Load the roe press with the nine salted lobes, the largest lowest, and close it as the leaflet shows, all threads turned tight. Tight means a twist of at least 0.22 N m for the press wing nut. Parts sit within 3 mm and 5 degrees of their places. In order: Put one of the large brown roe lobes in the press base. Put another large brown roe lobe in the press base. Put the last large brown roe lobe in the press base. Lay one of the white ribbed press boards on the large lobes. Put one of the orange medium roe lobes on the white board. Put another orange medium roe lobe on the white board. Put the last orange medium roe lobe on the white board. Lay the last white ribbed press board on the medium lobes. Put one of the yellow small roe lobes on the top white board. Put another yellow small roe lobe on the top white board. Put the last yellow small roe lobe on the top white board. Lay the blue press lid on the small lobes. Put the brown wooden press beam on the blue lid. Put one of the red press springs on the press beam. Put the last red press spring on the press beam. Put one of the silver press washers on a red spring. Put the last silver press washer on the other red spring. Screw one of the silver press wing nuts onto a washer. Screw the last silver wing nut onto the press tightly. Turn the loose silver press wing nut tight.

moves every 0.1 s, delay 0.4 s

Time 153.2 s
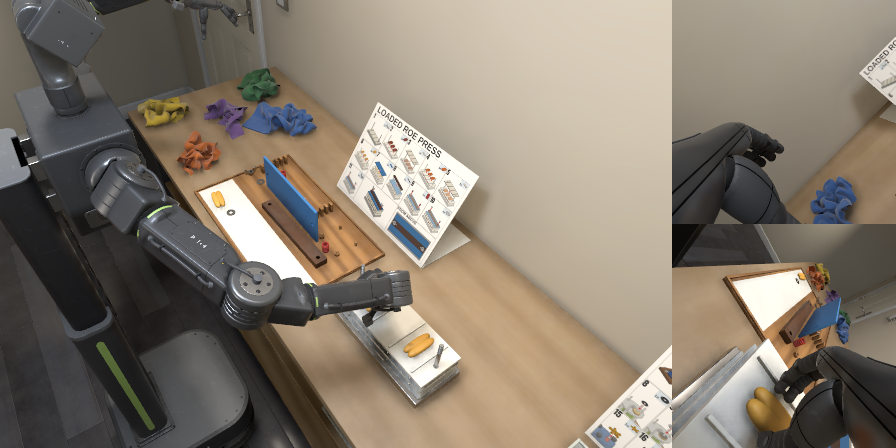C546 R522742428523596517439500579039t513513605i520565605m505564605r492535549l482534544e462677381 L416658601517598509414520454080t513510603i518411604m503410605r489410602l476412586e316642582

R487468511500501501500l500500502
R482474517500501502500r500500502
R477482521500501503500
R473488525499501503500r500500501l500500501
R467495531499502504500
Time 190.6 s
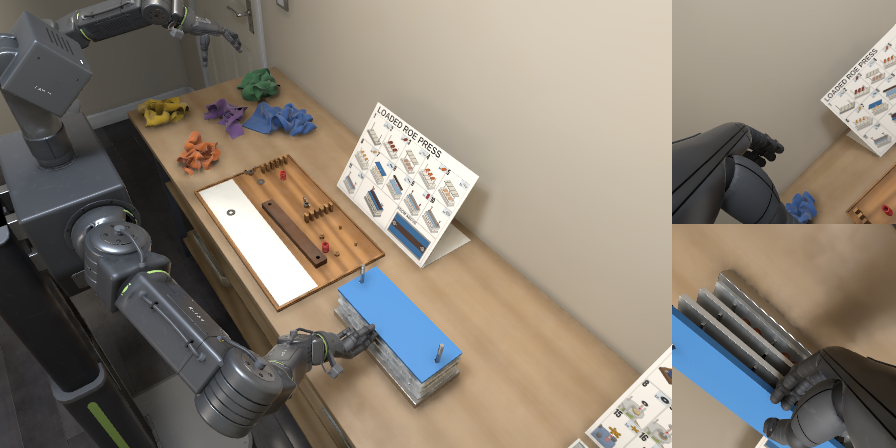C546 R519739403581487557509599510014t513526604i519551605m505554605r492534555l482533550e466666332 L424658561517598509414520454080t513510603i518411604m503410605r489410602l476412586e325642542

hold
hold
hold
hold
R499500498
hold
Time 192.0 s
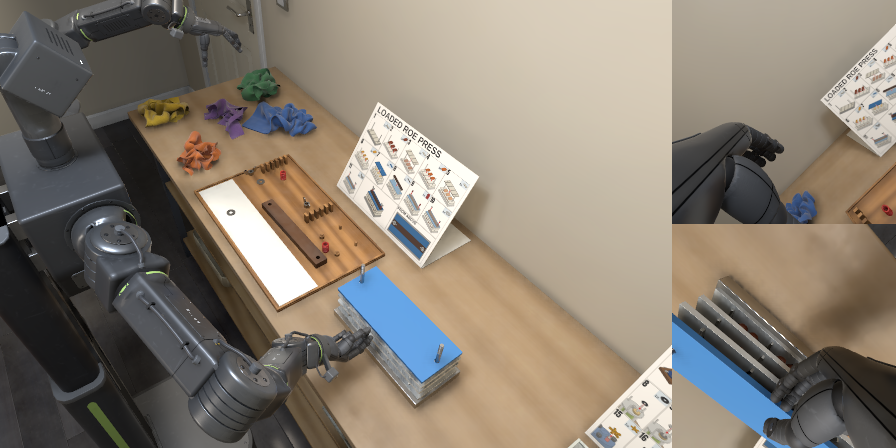C546 R517739401582487556508599510015t513525604i520553605m505553605r492534556l482533550e464665330 L425658561517598509414520453080t513510603i518411604m503410605r489410602l476412586e325642542

R474492536522517527500
R475494539521518528500
R476496540520519528500
R477498541519520528500
R478499542518522527500
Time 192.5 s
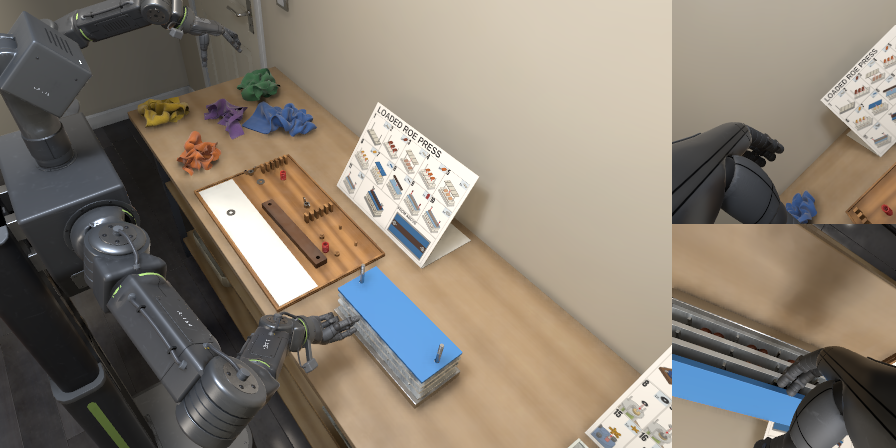C546 R509733405593498537488593534053t512507605i520572605m505573605r492534556l482533550e462663327 L424658561517598509414520453080t513510603i518411604m503410605r489410602l476412586e325642542

R480500543517523527500e528508539
R480500543516524527500e527508542
R481501544516524526500e525508544
R481502544515525526500
R482502545515526525500
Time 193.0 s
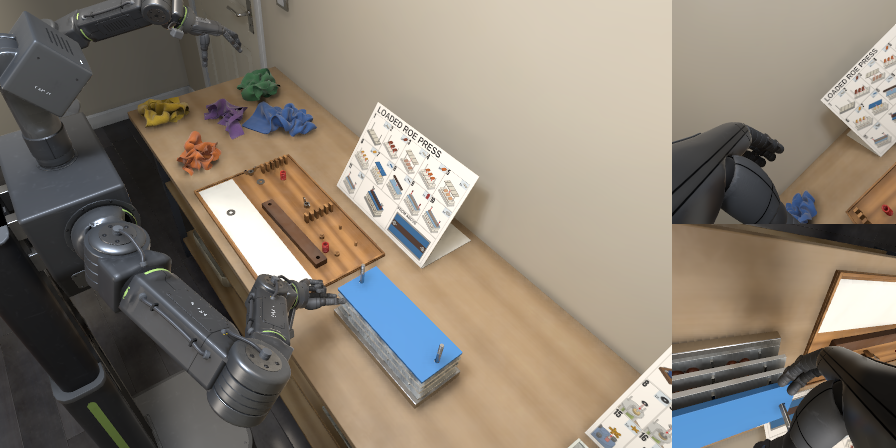C546 R500733421595528515469571564054t513506604i520573605m505573605r492534556l482533550e470666337 L424658561517598509414520453080t513510603i518411604m503410605r489410602l476412586e325642542

R482503545514527525500
R482504546514528524500
R482505547513528524500
R482507548513529523500
R483507548513530521500e503520548
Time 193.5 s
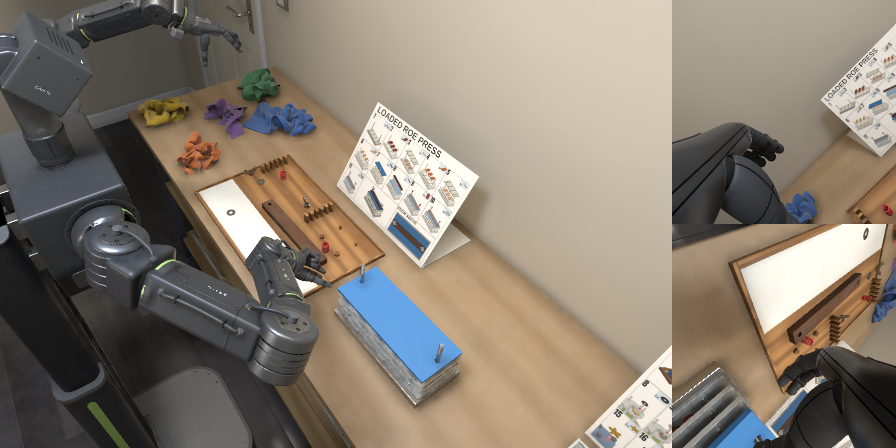C546 R492734438580559494475544586054t513506604i520573605m505573605r492534556l482533550e480670354 L425658561517598509414520453080t513510603i518411604m503410605r489410602l476412586e325642542

R483508549513531520500e500521548
R482509551514532519500e496523549
R482511552514533517500
R481513553514533516500
R481515555514534514500
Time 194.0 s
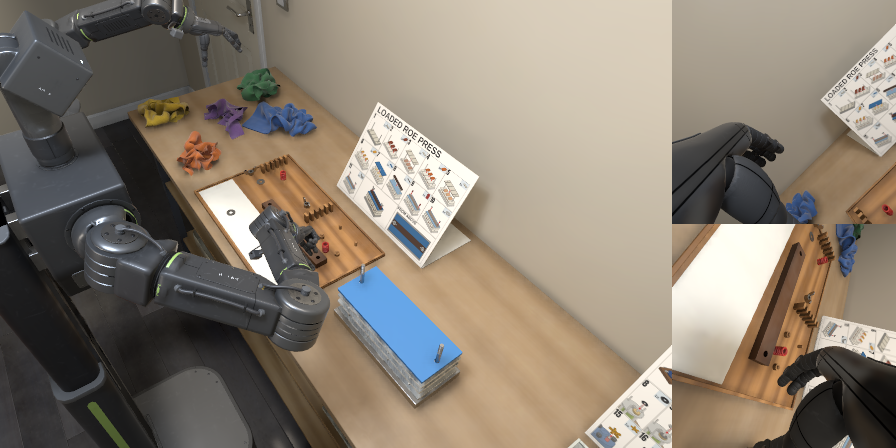C546 R484738456551583480501523597054t513506604i520573605m505573605r492534556l482533550e483678373 L424658561517598509414520453080t513510603i518411604m503410605r489410602l476412586e324642542

R479518557515534512500
R479522558515535509500
R479526556516534508500e466531551
R481529551516532506500e464528546
R486530538514525504500e468523534
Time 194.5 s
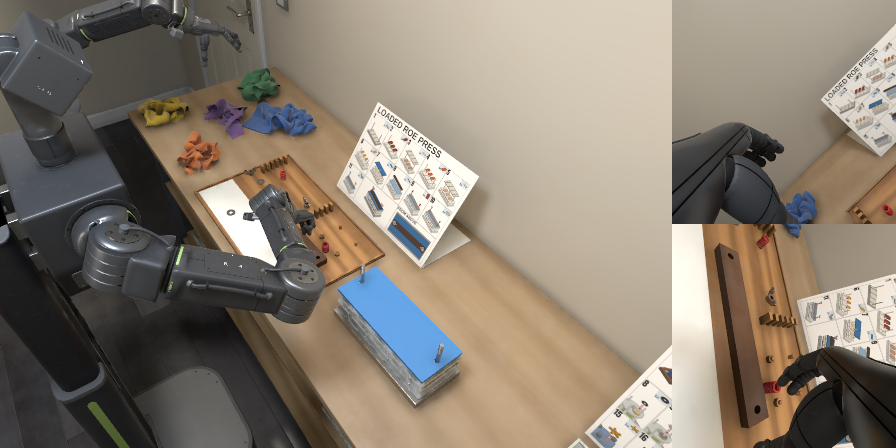C546 R476743478519596480541511591055t513506604i520573605m505573605r492534556l482533550e480688393 L424658561517598509414520453080t513510603i518411604m503410605r489410602l476412586e324642542

R491528524510517503500
R496520511507509501500
hold
hold
hold
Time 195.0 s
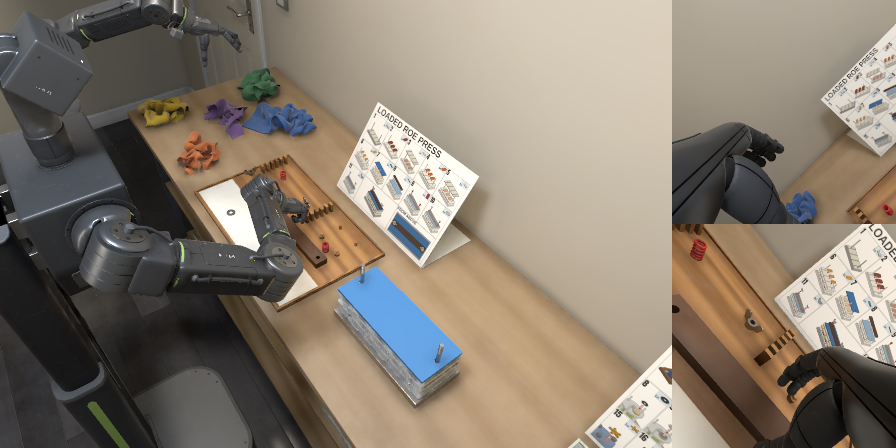C546 R468753500501600495576503565055t513506604i520573605m505573605r492534556l482533550e467700412 L424658562517598509414520453080t513510603i518411604m503410605r489410602l476412586e324642542

hold
R499499499500500500500
hold
R500503500
R501509501
